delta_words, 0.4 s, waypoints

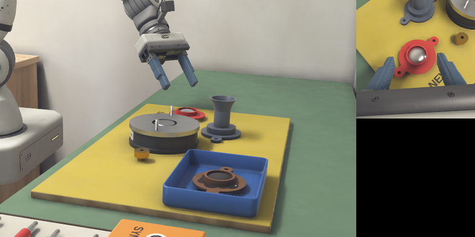R 12 239 1170, 43 70 -58, -81 0 -59, 65. Camera 325, 1 27 96, 100 -4 0

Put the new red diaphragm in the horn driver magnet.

R right 20 down 48 near 29 tipaway 0 close 9
